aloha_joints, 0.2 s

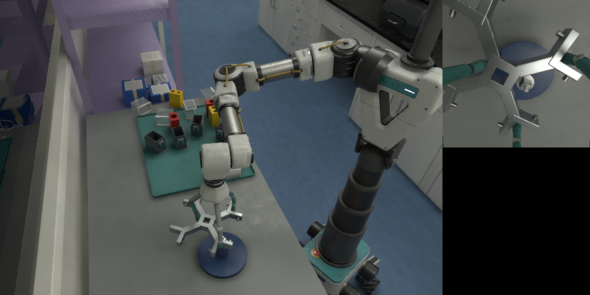R joints 74 42 -83 99 78 -89 -64, 599 -201 145, 0 0 -100, -50 86 0, 127, tips 0 -54 199, 66 39 200, -67 40 200. Torso joints 445. Base. Camera 1022 299 1054, -50 -56 -66, -75 66 1
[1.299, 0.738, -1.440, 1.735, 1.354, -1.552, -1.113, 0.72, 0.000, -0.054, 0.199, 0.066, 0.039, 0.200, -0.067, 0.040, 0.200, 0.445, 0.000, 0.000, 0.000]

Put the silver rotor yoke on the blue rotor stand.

[1.306, 0.732, -1.446, 1.740, 1.350, -1.552, -1.113, 0.64, 0.000, -0.022, 0.195, 0.026, 0.013, 0.200, -0.026, 0.010, 0.200, 0.445, 0.000, 0.000, 0.000]
